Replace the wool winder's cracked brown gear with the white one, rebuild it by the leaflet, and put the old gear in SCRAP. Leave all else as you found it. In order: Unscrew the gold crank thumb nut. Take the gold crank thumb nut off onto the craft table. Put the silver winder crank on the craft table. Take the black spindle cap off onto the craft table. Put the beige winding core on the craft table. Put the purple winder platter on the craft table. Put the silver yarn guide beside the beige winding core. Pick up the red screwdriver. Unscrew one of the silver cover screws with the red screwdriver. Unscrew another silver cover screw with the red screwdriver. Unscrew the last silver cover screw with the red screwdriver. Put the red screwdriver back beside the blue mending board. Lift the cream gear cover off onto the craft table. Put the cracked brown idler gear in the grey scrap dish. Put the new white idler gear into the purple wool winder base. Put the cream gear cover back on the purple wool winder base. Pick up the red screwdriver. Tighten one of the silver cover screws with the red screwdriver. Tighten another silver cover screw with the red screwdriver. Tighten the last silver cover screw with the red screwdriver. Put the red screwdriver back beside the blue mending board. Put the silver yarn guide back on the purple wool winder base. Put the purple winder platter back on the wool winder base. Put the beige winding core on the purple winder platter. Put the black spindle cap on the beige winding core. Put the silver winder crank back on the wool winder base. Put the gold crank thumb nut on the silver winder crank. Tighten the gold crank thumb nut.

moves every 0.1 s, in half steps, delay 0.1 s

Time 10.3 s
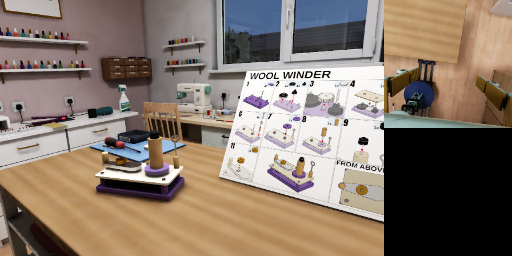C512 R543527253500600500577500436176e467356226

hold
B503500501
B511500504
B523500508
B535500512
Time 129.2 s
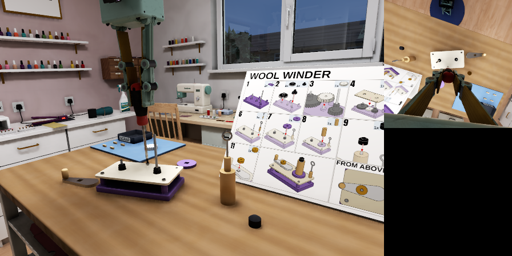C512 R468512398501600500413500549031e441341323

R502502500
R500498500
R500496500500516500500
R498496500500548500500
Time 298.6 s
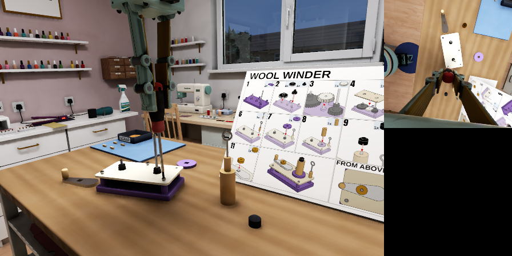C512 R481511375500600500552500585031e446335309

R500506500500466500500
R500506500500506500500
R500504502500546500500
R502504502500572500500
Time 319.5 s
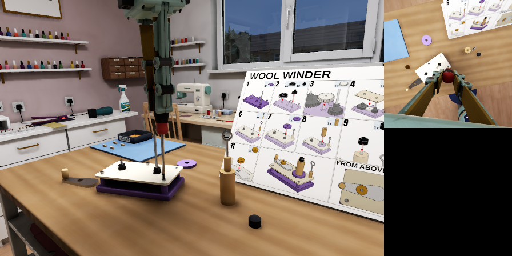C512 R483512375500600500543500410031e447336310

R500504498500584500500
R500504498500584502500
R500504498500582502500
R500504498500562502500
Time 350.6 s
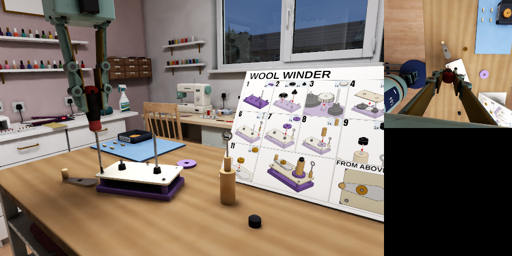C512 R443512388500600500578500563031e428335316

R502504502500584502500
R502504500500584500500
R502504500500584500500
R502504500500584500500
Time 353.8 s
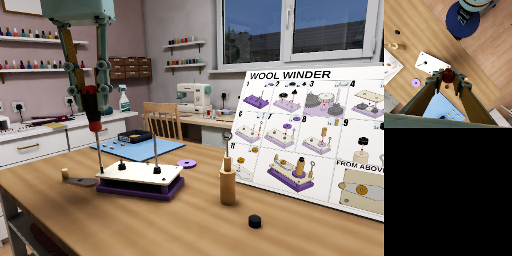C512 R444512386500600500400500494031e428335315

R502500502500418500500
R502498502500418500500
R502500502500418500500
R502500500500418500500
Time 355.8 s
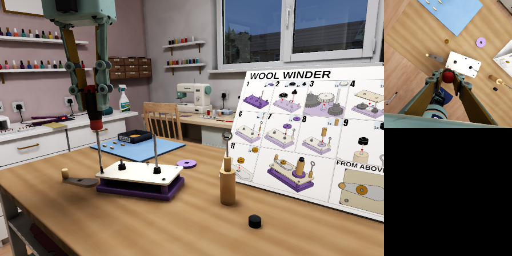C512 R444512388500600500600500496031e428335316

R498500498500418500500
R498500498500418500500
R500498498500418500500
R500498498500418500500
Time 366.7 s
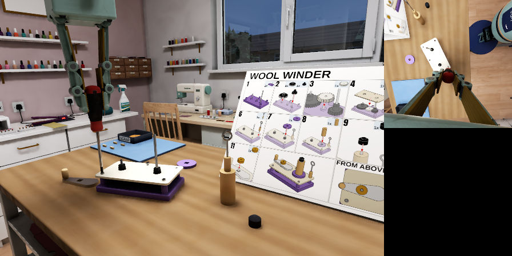C512 R444512387500600500426500433031e429335315

R500500502500416500500
R500500502500416500500
R500500502500416500500
R500500502500416500500
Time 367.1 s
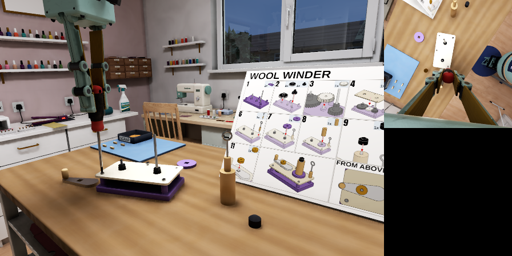C512 R445512387500600500479500402031e429335315

R498498502500416500500
R498500502500416500500
R498498502500418500500
R500490502500442500500
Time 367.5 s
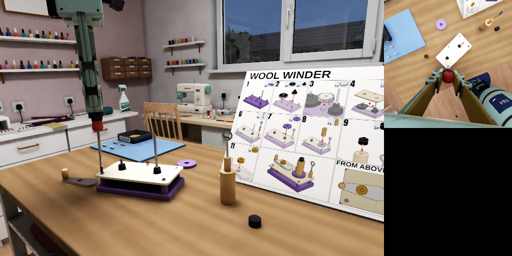C512 R444512387500600500540500408031e429335316

R502480500500472500500
R508474502500466500500
R514476507500442500500
R519482509498426500500
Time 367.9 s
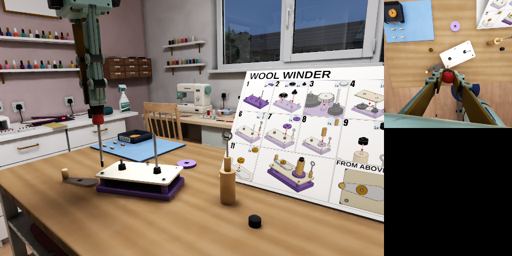C512 R445508388500600501568500427031e428334313

R519488509498422500500
R519492509500422500500
R519494509502422500500
R518496507500420498500
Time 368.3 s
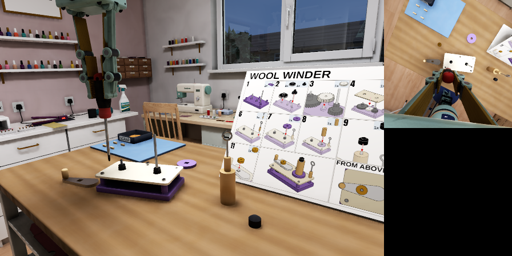C512 R449506390499600500597501475031e430334313

R520496507500420498500
R519498509500422498500
R519500509500422500500
R519500509502422500500
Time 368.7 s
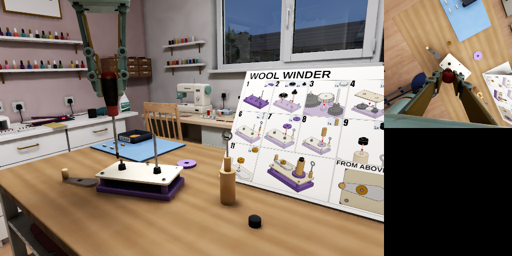C512 R453505391500600500594500533031e432335313

R518500507502422498500
R518500507502422498500
R519502509500422498500
R521502509500422500500
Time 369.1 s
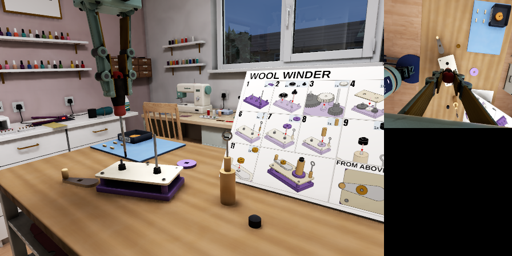C512 R457505393500600500560500580031e434335315

R519502509500422500500
R518502507500422498500
R518504507500422498500
R519504509502420500500
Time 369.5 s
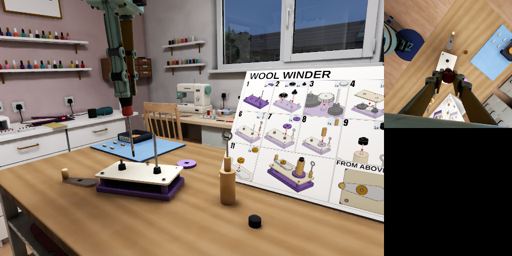C512 R461506395500600500507500600031e436337317

R521504509502420500500
R519504509500422500500
R519506509500422498500
R519508509500422498500
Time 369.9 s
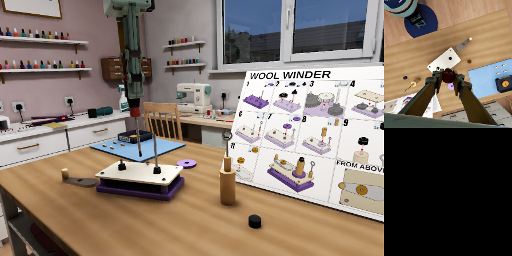C512 R465507397500600500450500587031e438338318

R516508505500432498500
R512508505500446500500
R508506504502468500500
R504502502502488500500
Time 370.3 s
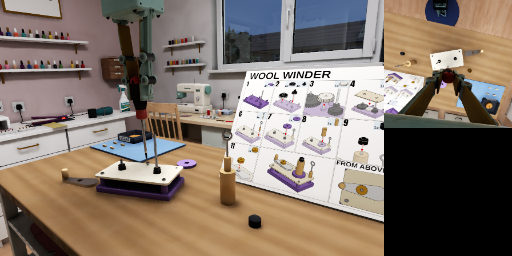C512 R468509398500600500417500556031e440339321

R500500498
R500500500500500500500
R500500500
hold
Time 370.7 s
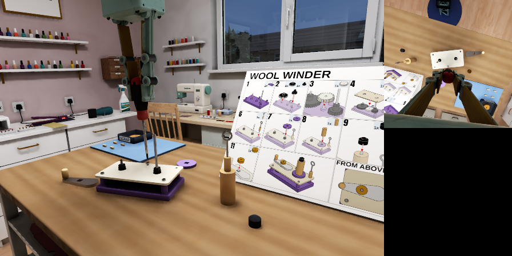C512 R469509398500600501415500553031e440339321

hold
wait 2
R500508500
R500516500
R500518500
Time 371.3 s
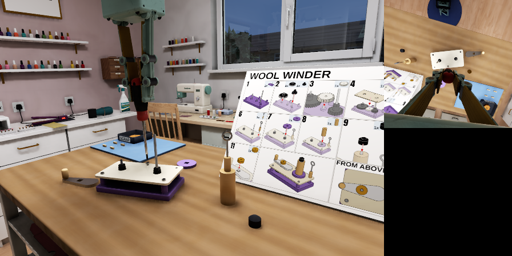C512 R469510398500600500416500554031e441340321

R500512500
R500506500500498500500
hold
hold
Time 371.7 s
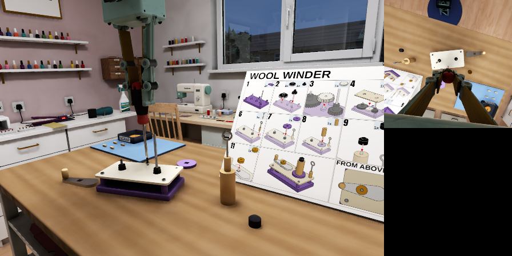C512 R469512398500600500415500553031e441341323

hold
R498506500500534500500
R498506500500568500500
R498506500500582500500
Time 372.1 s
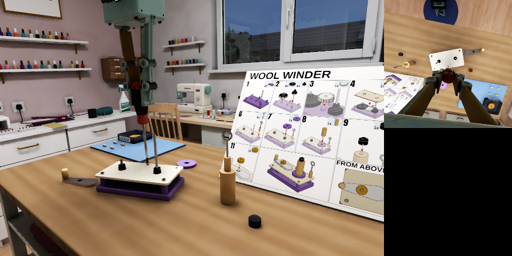C512 R469512398500600500425500566031e441341323

R498506500500582500500
R498506500500582500500
R498506502500582500500
R500506502500582500500
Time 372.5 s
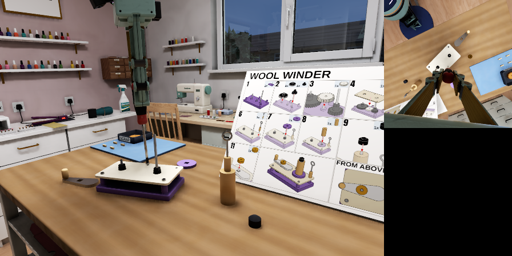C512 R468512399500600500475500597031e441341323

R500506502500582500500
R500506500500582500500
R500506500500584500500
R500504502500584500500
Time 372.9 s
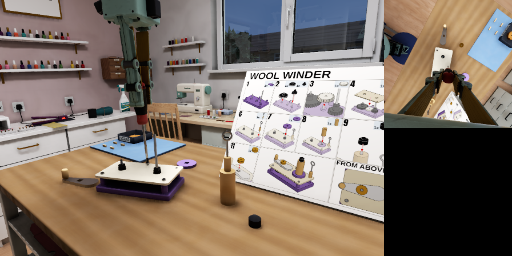C512 R468512399500600500535500594031e441341323

R500504502500586500500
R500504502500586500500
R502504500500584500500
R502504502500584502500
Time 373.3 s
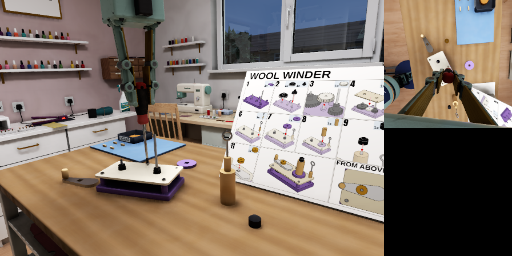C512 R468512399500600500583500555031e441341324

R502504502500586500500
R502504500500586500500
R502504500500584500500
R502504500500584500500
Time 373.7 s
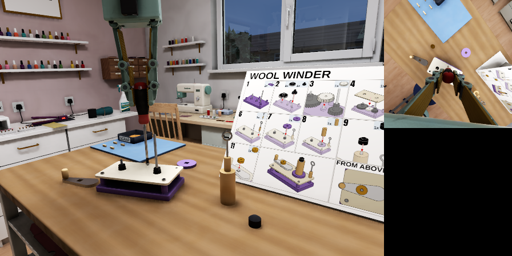C512 R469512400500600500600500496031e441341324

R502504500500586500500
R502504500500586500500
R502504498500584500500
R502504500500584500500
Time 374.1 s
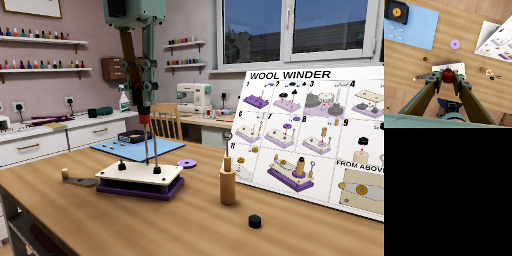C512 R469512400500600500579500438031e441341324

R502504498500584500500
R502504498500584500500
R502504498500586500500
R500504498500586500500
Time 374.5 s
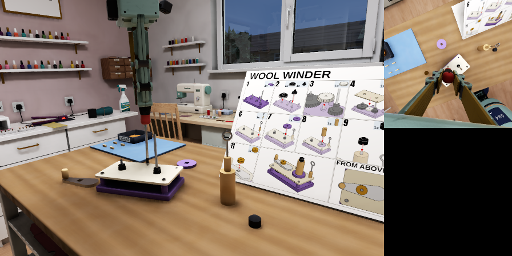C512 R469512399500600500528500404031e442341324

R500504498500584500500
R500504498500584500500
R500504498500586500500
R500504498500586500500
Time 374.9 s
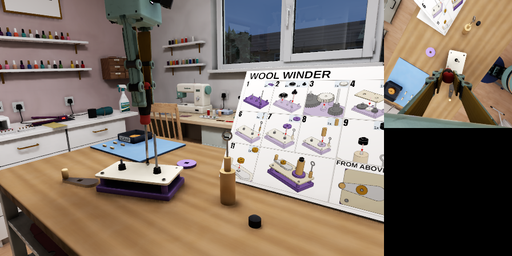C512 R469512399500600500467500406031e442341323

R500504498500586502500
R500504498500584500500
R498504498500582500500
R498504498500582500500
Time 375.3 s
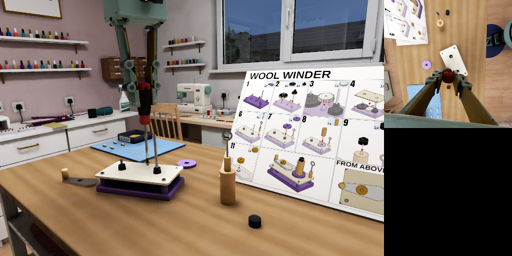C512 R469512398500600500418500443031e442341323

R498504498500582500500
R498504498500582500500
R498504498500582500500
R498504500500558500500
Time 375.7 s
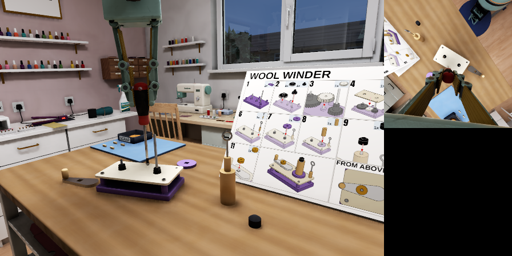C512 R469512398500600500400500499031e441341323

R500504500500526500500
hold
hold
R500500498
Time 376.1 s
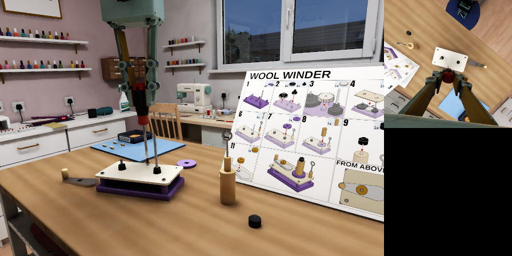C512 R469512398500600500402500518031e441341323

R500496500500494500500
R500496500500466500500
R502498500498436500500
R502500500500420500500
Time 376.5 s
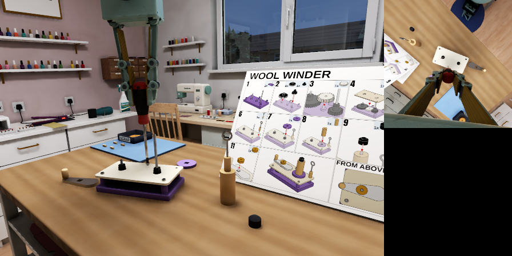C512 R469512398500600500400500502031e441340323

R502500502500418500500
R502498500500418500500
R502498502500418500500
R502500502500418500500
